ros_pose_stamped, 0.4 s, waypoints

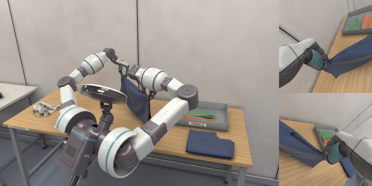R 705 134 1053, 0 -1 -100, 94 -34 0, 0, tips 22 50 152, 30 69 154, 6 68 153. L 851 526 1094, 1 0 -100, -94 35 -1, 0, tips 23 -46 154, 31 -67 156, 6 -65 155. Base. Camera -570 -907 1799, 69 61 -40, 66 -75 -2
right_pose: {position: {x: 0.7049, y: 0.1338, z: 1.0534}, orientation: {x: 0.820, y: 0.573, z: -0.001, w: 0.002}}
right_gripper: {position: 0.0000}
right_thumb: {thumb_x: 0.0217, thumb_y: 0.0498, thumb_z: 0.1517}
right_index: {index_x: 0.0300, index_y: 0.0695, index_z: 0.1545}
right_middle: {middle_x: 0.0060, middle_y: 0.0675, middle_z: 0.1527}
left_pose: {position: {x: 0.8513, y: 0.5256, z: 1.0939}, orientation: {x: -0.569, y: 0.822, z: -0.004, w: 0.003}}
left_gripper: {position: 0.0000}
left_thumb: {thumb_x: 0.0228, thumb_y: -0.0463, thumb_z: 0.1543}
left_index: {index_x: 0.0306, index_y: -0.0673, index_z: 0.1559}
left_middle: {middle_x: 0.0060, middle_y: -0.0651, middle_z: 0.1551}
base: {forward: 0.0000, left: 0.0000, turn_left: 0.000}

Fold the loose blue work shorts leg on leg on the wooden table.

right_pose: {position: {x: 0.6771, y: 0.1443, z: 1.0316}, orientation: {x: 0.820, y: 0.573, z: -0.003, w: 0.002}}
right_thumb: {thumb_x: 0.0233, thumb_y: 0.0617, thumb_z: 0.1477}
right_index: {index_x: 0.0294, index_y: 0.0588, index_z: 0.1505}
right_middle: {middle_x: 0.0062, middle_y: 0.0671, middle_z: 0.1527}
left_pose: {position: {x: 0.8232, y: 0.5366, z: 1.0723}, orientation: {x: -0.569, y: 0.823, z: -0.004, w: 0.001}}
left_thumb: {thumb_x: 0.0233, thumb_y: -0.0673, thumb_z: 0.1468}
left_index: {index_x: 0.0293, index_y: -0.0518, index_z: 0.1500}
left_middle: {middle_x: 0.0065, middle_y: -0.0595, middle_z: 0.1517}
base: {forward: 0.0001, left: -0.0002, turn_left: 0.000}
